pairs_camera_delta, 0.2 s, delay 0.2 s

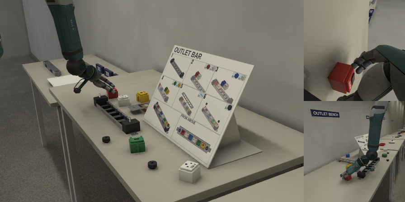R -179 -53 1592, 77 53 36, -23 -30 92, 64, tips 15 7 124, 24 86 125, 6 86 125. Base. Camera 1343, -6 -94 -32

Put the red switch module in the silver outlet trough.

position x=-4 y=+7 z=+3 rotation rx=+0.0 ry=-0.3 rz=-0.1 grip=+1 thumb thumb_x=+0 thumb_y=+0 thumb_z=+0 index index_x=+0 index_y=+0 index_z=+0 middle middle_x=+0 middle_y=+0 middle_z=+0
